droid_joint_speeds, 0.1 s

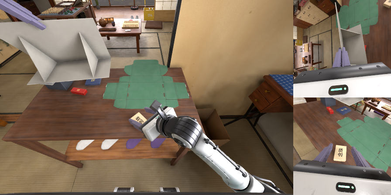R joints 13 19 -46 129 12 -72 15, 420 32 824, 57 52 -63, 67 -74 1, 80. L joints 127 51 -122 55 132 -71 89, 644 403 1116, 50 -36 -79, -86 -12 -50, 3. Torso joints 311. Base. Head 0 50. Camera 147 1 1276, 64 0 -77, 0 -100 0

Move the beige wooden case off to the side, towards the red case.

[0.00, 0.00, -0.01, -0.04, 0.03, 0.04, -0.02, 0.38, 0.00, 0.00, 0.00, 0.00, 0.00, 0.00, 0.00, 1.00, 0.000, 0.000, 0.000, 0.00, 0.00, 0.00]
